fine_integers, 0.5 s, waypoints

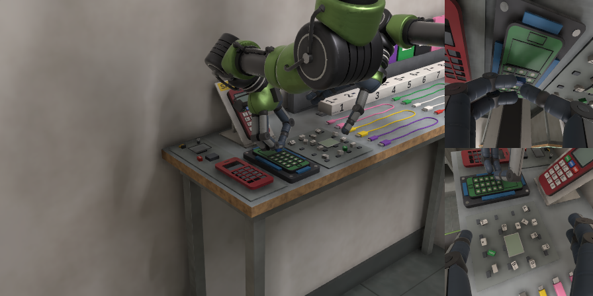R 414 -76 82, 31 65 -70, 95 -27 18, 126, tips 0 -75 146, 12 74 147, -12 74 147. L 416 79 36, -40 -5 -92, 18 -98 -2, 3, tips 0 10 130, 12 -11 132, -12 -8 130. Base. Camera -349 811 534, 72 -54 -42, -61 -79 -3
41429,-7608,8213,-20326,-16582,-10088,12610,0,-7486,14559,1152,7368,14672,-1151,7367,14672,41647,7913,3645,30488,2855,-6406,258,0,1022,13039,1151,-1115,13152,-1152,-776,13050,0,0,0

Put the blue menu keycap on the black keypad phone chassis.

41411,-7607,8218,-20326,-16590,-10097,12610,0,-7483,14560,1152,7360,14675,-1152,7360,14675,41702,7912,2805,30550,2582,-6406,0,0,795,12927,1151,-836,13028,-1152,-792,13053,3,-7,0
